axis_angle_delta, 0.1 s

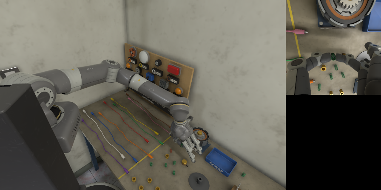R 162 -588 67, -6 -18 -98, -81 -57 15, 8, tips 0 -17 157, 30 94 176, 0 14 160, -30 95 176. Base. Camera -367 -329 798, 82 -6 -58, -7 -100 0

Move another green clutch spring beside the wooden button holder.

position: -1.9 -3.5 -1.8; rotation: -0.50 -0.70 0.50 5.3; gripper: 0.0; thumb: 0.0 0.4 -0.2; index: 0.0 0.0 0.0; middle: 0.0 -0.6 -0.3; ring: 0.0 0.0 -0.1
base: 0.0 0.0 0.0
